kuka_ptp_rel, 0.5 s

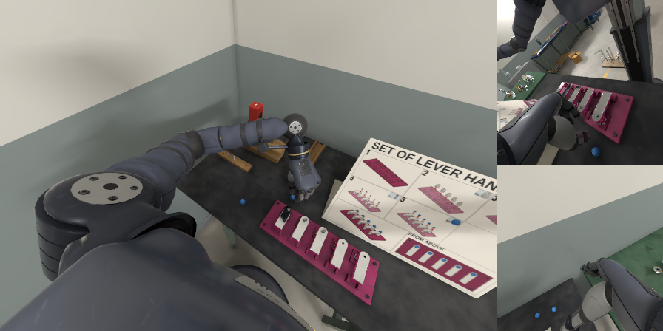R joints 52 62 -13 56 71 -71 36, 617 -613 1128, 38 57 -73, 70 -69 -17, 96, tips 15 -12 123, 21 106 124, 4 106 125, -13 107 122, -28 104 102. L joints 54 34 -59 103 99 -87 -64, 406 66 972, -2 -4 -100, 57 82 -4, 8, tips 15 -30 125, 15 -63 125, 6 -44 74, -9 -40 66, -21 -39 59. Torso joints 753. Base. Head 35 52. Camera 112 43 1457, 50 35 -79, 57 -82 0

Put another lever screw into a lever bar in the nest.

R: PTP_REL {A1 -0.39, A2 0.01, A3 0.11, A4 0.09, A5 0.11, A6 0.23, A7 -0.02}
L: PTP_REL {A1 -3.01, A2 14.68, A3 5.68, A4 -5.03, A5 5.04, A6 -2.60, A7 -12.29}
L: GRIP(8.2)
SET_torso({t1 2.0})
